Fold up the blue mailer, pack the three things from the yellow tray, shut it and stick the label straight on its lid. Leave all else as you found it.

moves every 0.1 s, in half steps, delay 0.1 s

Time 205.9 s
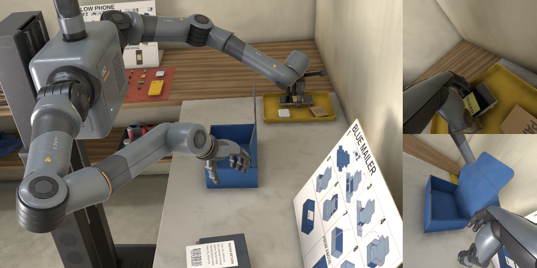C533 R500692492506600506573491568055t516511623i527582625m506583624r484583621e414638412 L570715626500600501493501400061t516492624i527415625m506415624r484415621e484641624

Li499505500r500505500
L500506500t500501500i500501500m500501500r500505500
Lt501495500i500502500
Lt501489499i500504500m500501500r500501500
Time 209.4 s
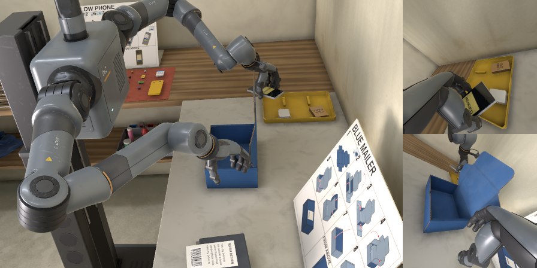C533 R500692492506600506573491568055t516511623i527582625m506583624r484583621e414638412 L539696608500600500426500432053t516489624i527419625m506419625r484420621e460622654

L415496462500536500500
L415498464498534500500
L421498464498532500500
L446500472498524502500
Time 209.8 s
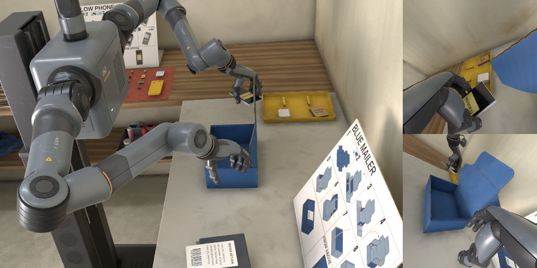C533 R500692492506600506573491568055t516511623i527582625m506583624r484583621e414638412 L521695600501600500411501454053t516489624i527419625m506419625r484420621e450617659

L472500480500514502500
L487500481500510502500e494520504
L489500481500508500500t502485499i500507500m500504499e488546507
L486502477500510500500e483578507
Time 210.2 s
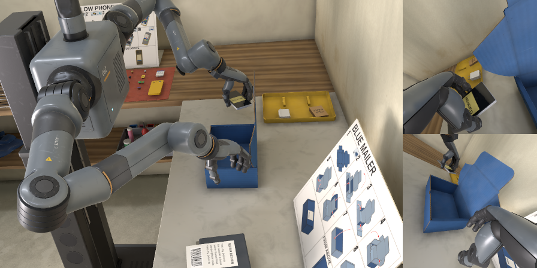C533 R500692492506600506573491568055t516511623i527582625m506583624r484583621e414638412 L514695595500600500406500465053t516489624i527419625m506419625r484420621e446618661

L485498481500508500500e467604509
L487496487500506498500e462612499
L487496489500506498500e459608491
L484496477500510498500e456634469
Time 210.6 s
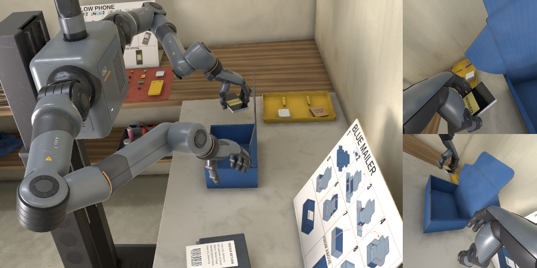C533 R500692492506600506573491568055t516511623i527582625m506583624r484583621e414638412 L511695591500600500404500471053t517488624i527419625m506419624r484420621e440638662

L479496461500514498500e445670438
L474496454500516498500e443672406
L474498444500516500500e458638397
L480498423500518500500e502584418
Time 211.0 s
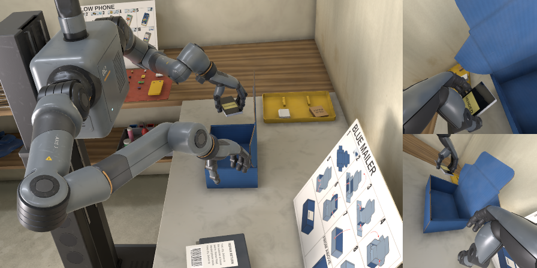C533 R500692492506600506573491568055t516511623i527582625m506583624r484583621e414638412 L506695583500600500402500481053t517488624i527419625m506419624r484420621e429670650

L491498408500518500500e544540443
L501500402500516500500
L503500402500516500500
L503498402500516500500t500486498i500508499
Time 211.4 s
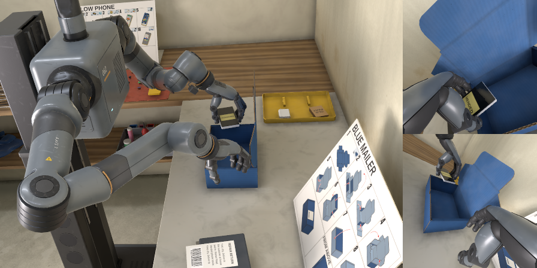C533 R500692492506600506573492568055t516511623i527582625m506583624r484583621e414638412 L504696561500600500400500495053t517488624i527419625m506419624r484420621e438684632

L502510414500512500500
L497538438498506500500
L497560466
L497566488
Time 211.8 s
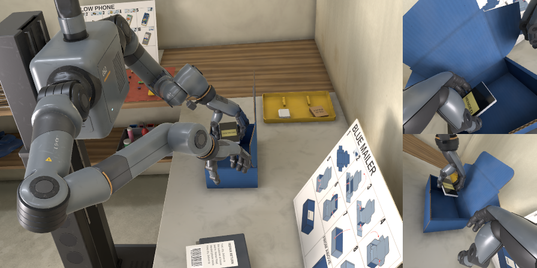C533 R500692492506600506573491568055t516511623i527582625m506583624r484583621e414638412 L504701547500600501400500501053t516489623i527419625m506419624r484420621e444686624

L500558498e483500513
L500548500
L500538500
L498532500
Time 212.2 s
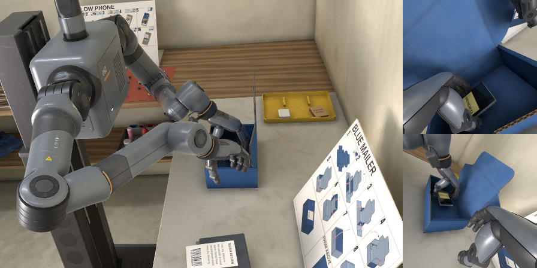C533 R500692492506600506573491568055t516511623i527582625m506583624r484583621e414638412 L504713546500600500400500501053t516489623i527419625m506419624r484420621e440687625

L500522502
L500510500
hold
hold
